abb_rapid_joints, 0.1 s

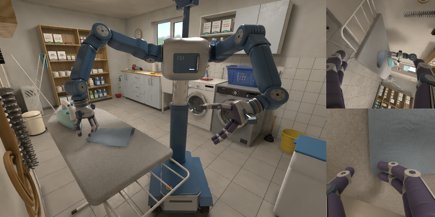R joints 125 52 83 -34 -40 -100, 490 -506 920, 1 11 -99, 12 99 11, 46, tips 0 -61 146, 12 2 143, -12 3 143. L joints 109 3 67 73 -71 43, 651 37 1052, 5 -91 -40, 1 -40 92, 126, tips 0 76 146, 12 -74 147, -12 -74 147. Torso joints 838. Camera 1152 -136 1296, -94 -1 -34, -1 100 0
T_ROB_R: MoveAbsJ [125.2,51.6,82.7,-34.0,-39.9,-99.8], vmax, fine, tool0;
T_ROB_R: g_MoveTo 46.1;
T_ROB_R: Set_thumb [0.0,-60.7,146.0];
T_ROB_R: Set_index [11.5,2.4,142.8];
T_ROB_R: Set_middle [-11.5,2.6,143.0];
T_ROB_L: MoveAbsJ [109.0,3.1,67.5,73.5,-71.3,42.7], vmax, fine, tool0;
T_ROB_L: g_MoveTo 126.1;
T_ROB_L: Set_thumb [0.0,75.6,145.6];
T_ROB_L: Set_index [11.5,-74.0,146.6];
T_ROB_L: Set_middle [-11.5,-74.0,146.6];
Set_torso [837.7];

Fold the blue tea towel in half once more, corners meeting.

T_ROB_R: MoveAbsJ [125.4,48.2,87.0,-46.8,-36.9,-83.9], vmax, fine, tool0;
T_ROB_R: g_MoveTo 46.0;
T_ROB_R: Set_thumb [0.0,-60.8,146.1];
T_ROB_R: Set_index [11.5,2.8,142.6];
T_ROB_R: Set_middle [-11.5,2.3,142.9];
T_ROB_L: MoveAbsJ [109.0,3.1,67.4,73.5,-71.4,42.7], vmax, fine, tool0;
T_ROB_L: Set_thumb [0.0,75.2,145.0];
T_ROB_L: Set_index [11.5,-73.5,146.6];
T_ROB_L: Set_middle [-11.5,-73.5,146.6];
